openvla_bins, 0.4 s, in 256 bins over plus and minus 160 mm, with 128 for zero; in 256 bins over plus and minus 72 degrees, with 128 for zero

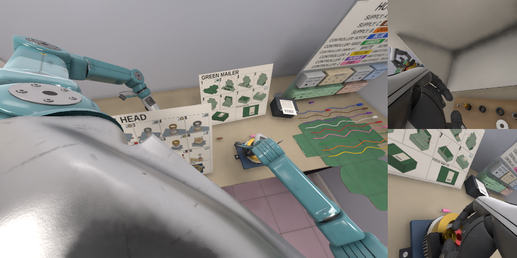R 274 93 615, -1 52 85, 57 -69 43, 10, tips 16 29 106, 18 64 108, 6 44 66. L -201 -53 702, 0 53 85, -75 -56 35, 11, tips 17 -28 107, 18 -66 107, 6 -44 74. Base. Head 39 58. Camera 675, 0 -53 -85

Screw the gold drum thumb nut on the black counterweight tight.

127 128 127 128 163 186 18 127 124 130 127 133 130 128 128 128 128 128 128 128 128 128 31 128 128 128 128 128 128 128 128 128 128 128 128 128 128
